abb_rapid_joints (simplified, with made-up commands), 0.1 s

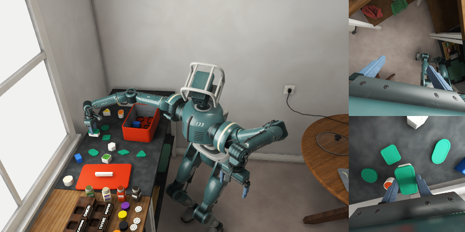R joints 101 67 -117 42 -75 82 27, 444 -660 98, 0 0 -100, 80 59 0, 45. L joints 6 128 4 91 129 -98 4, 346 468 368, 0 0 -100, 0 -100 0, 110. Torso joints 350. Base. Camera 1082 918 1351, -54 -61 -58, -73 68 -2
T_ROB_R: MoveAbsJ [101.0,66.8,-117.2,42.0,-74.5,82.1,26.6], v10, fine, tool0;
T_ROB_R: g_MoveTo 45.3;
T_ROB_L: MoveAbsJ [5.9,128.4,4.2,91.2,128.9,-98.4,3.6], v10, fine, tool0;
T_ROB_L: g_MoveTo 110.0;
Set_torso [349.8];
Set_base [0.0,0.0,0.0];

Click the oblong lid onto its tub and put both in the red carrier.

T_ROB_R: MoveAbsJ [104.5,68.7,-117.4,45.4,-76.7,84.0,31.8], v150, fine, tool0;
T_ROB_R: g_MoveTo 35.4;
T_ROB_L: MoveAbsJ [6.2,128.3,4.0,91.3,128.8,-98.4,3.6], v20, fine, tool0;
Set_base [-0.2,-0.1,0.0];
